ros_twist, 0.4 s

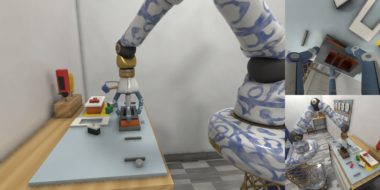R 480 -158 68, -3 1 -100, -1 -100 -1, 77, tips 0 -46 146, 40 23 146, -41 23 147. Base. Camera 495 409 302, -12 -96 -27, -99 12 1

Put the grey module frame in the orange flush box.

twist: {linear: {x: -0.003, y: 0.003, z: -0.013}, angular: {x: -0.03, y: -0.05, z: 0.00}}
gripper: {position: 0.062}
thumb: {thumb_x: 0.000, thumb_y: 0.000, thumb_z: 0.000}
index: {index_x: 0.000, index_y: 0.000, index_z: 0.000}
middle: {middle_x: 0.000, middle_y: 0.000, middle_z: 0.000}
cmd_vel: {linear: {x: 0.000, y: 0.000}, angular: {z: 0.000}}
